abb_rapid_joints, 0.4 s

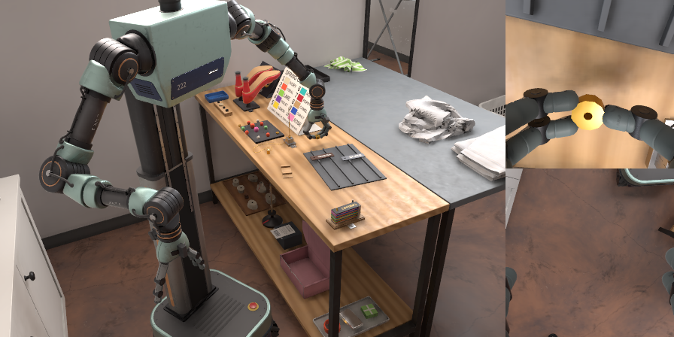R joints -15 39 112 38 -92 -77, 346 -384 147, 0 0 -100, 0 100 0, 126, tips 0 -75 146, 12 74 147, -12 74 147. L joints -42 62 66 86 -41 28, 146 661 36, 0 1 -100, -48 -88 -1, 17, tips 0 18 129, 12 -17 130, -12 -16 131. Torso joints 892. Base. Camera 1056 -907 976, -55 66 -51, 79 60 -7
T_ROB_R: MoveAbsJ [-15.1,39.2,111.6,37.7,-92.0,-76.6], vmax, fine, tool0;
T_ROB_R: g_MoveTo 126.1;
T_ROB_R: Set_thumb [0.0,-74.9,145.6];
T_ROB_R: Set_index [11.5,73.7,146.7];
T_ROB_R: Set_middle [-11.5,73.7,146.7];
T_ROB_L: MoveAbsJ [-42.4,62.1,65.9,86.1,-40.5,28.3], vmax, fine, tool0;
T_ROB_L: g_MoveTo 17.4;
T_ROB_L: Set_thumb [0.0,18.1,128.6];
T_ROB_L: Set_index [11.5,-16.7,130.4];
T_ROB_L: Set_middle [-11.5,-16.3,130.6];
Set_torso [892.1];
Set_base [0.0,0.0,0.0];

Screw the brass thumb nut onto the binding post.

T_ROB_R: MoveAbsJ [-15.2,39.3,111.7,37.7,-92.0,-76.4], vmax, fine, tool0;
T_ROB_R: Set_index [11.5,73.6,146.8];
T_ROB_R: Set_middle [-11.5,73.6,146.8];
T_ROB_L: MoveAbsJ [-50.8,70.3,88.3,68.4,-37.7,77.1], vmax, fine, tool0;
T_ROB_L: g_MoveTo 2.9;
T_ROB_L: Set_thumb [0.0,11.6,125.8];
T_ROB_L: Set_index [11.5,-9.9,127.3];
T_ROB_L: Set_middle [-11.5,-11.1,128.1];
